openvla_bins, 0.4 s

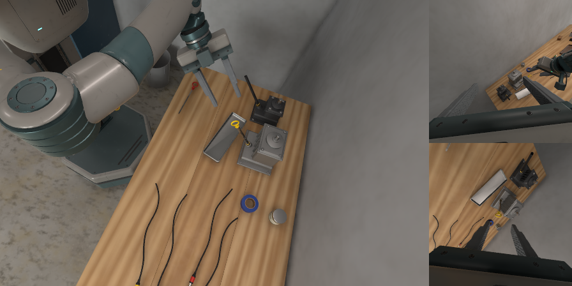R 32 -132 643, 40 65 65, 91 -34 -23, 60. L 89 -473 558, 51 79 33, -76 60 -25, 128. Camera 807, 15 -42 -90

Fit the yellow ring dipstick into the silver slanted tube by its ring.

done
